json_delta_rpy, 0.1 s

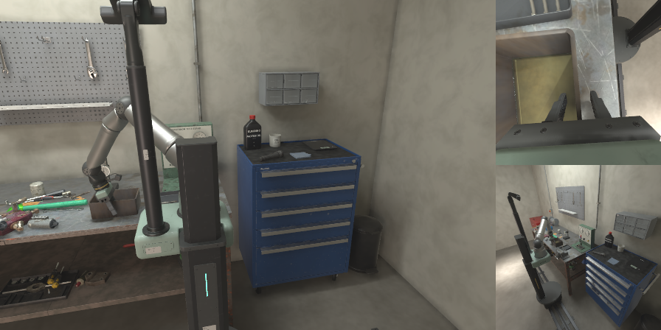R 374 376 859, 0 -31 -95, -100 0 0, 44. Base. Camera -999 35 1510, 92 -20 -32, -22 -98 -1

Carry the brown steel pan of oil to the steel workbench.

{"arm": {"position": {"x": 0.0, "y": 0.1, "z": 0.4}}}
